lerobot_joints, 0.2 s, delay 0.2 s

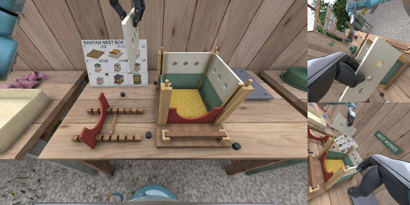R joints 115 101 -63 115 119 -80 -10, 354 -399 371, 21 14 -97, 80 54 25, 58, tips 15 10 124, 23 83 126, 6 83 125. L joints 110 21 -52 68 100 -91 -42, 544 68 426, 31 -9 -95, 5 100 -8, 3, tips 16 -39 123, 23 -57 125, 7 -57 124. Torso joints 292. Base. Head 0 48. Camera 153 0 495, 67 0 -74, 0 -100 0
{"right_j1.pos": 115.4, "right_j2.pos": 100.6, "right_j3.pos": -62.9, "right_j4.pos": 114.9, "right_j5.pos": 119.3, "right_j6.pos": -80.4, "right_j7.pos": -10.2, "right_grip.pos": 60, "right_thumb_x.pos": 14.8, "right_thumb_y.pos": 10.2, "right_thumb_z.pos": 124.4, "right_index_x.pos": 23.4, "right_index_y.pos": 82.9, "right_index_z.pos": 125.7, "right_middle_x.pos": 6.4, "right_middle_y.pos": 83.1, "right_middle_z.pos": 125.4, "left_j1.pos": 109.8, "left_j2.pos": 20.6, "left_j3.pos": -51.5, "left_j4.pos": 68.4, "left_j5.pos": 100.3, "left_j6.pos": -91.0, "left_j7.pos": -42.1, "left_grip.pos": 4, "left_thumb_x.pos": 15.9, "left_thumb_y.pos": -38.6, "left_thumb_z.pos": 122.8, "left_index_x.pos": 23.2, "left_index_y.pos": -57.3, "left_index_z.pos": 124.7, "left_middle_x.pos": 6.7, "left_middle_y.pos": -56.8, "left_middle_z.pos": 124.4, "t1.pos": 291.9, "forward.pos": 0.0, "left.pos": 0.0, "turn_left.pos": 0.0, "pan.pos": 0.0, "tilt.pos": 48.0}

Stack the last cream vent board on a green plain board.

{"right_j1.pos": 115.4, "right_j2.pos": 100.5, "right_j3.pos": -62.8, "right_j4.pos": 115.0, "right_j5.pos": 119.3, "right_j6.pos": -80.4, "right_j7.pos": -10.2, "right_grip.pos": 61, "right_thumb_x.pos": 15.0, "right_thumb_y.pos": 9.9, "right_thumb_z.pos": 124.4, "right_index_x.pos": 23.4, "right_index_y.pos": 83.1, "right_index_z.pos": 125.7, "right_middle_x.pos": 6.4, "right_middle_y.pos": 83.2, "right_middle_z.pos": 125.4, "left_j1.pos": 111.7, "left_j2.pos": 7.0, "left_j3.pos": -53.6, "left_j4.pos": 56.8, "left_j5.pos": 95.5, "left_j6.pos": -86.1, "left_j7.pos": -43.1, "left_grip.pos": 0, "left_thumb_x.pos": 16.9, "left_thumb_y.pos": -56.6, "left_thumb_z.pos": 115.8, "left_index_x.pos": 21.4, "left_index_y.pos": -46.7, "left_index_z.pos": 120.7, "left_middle_x.pos": 5.8, "left_middle_y.pos": -47.4, "left_middle_z.pos": 119.9, "t1.pos": 291.9, "forward.pos": 0.0, "left.pos": 0.0, "turn_left.pos": 0.0, "pan.pos": 0.0, "tilt.pos": 48.0}
